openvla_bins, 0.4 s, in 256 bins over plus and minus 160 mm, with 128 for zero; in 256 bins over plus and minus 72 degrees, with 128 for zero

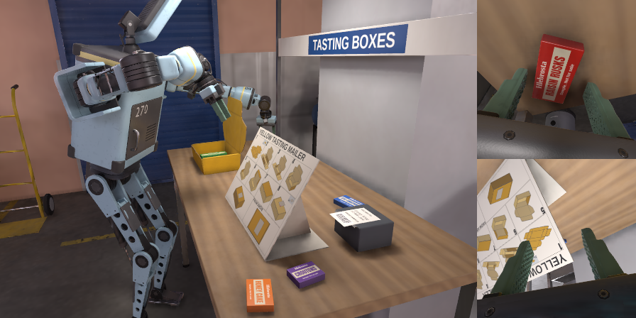R -50 -158 1192, 49 85 17, 22 -31 92, 57. L 177 -145 1945, 13 84 53, -94 -7 33, 66. Base. Camera 1326, -4 -95 -31

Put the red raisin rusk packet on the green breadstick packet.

128 128 128 128 128 128 131 132 144 141 128 128 128 130 128 128 128
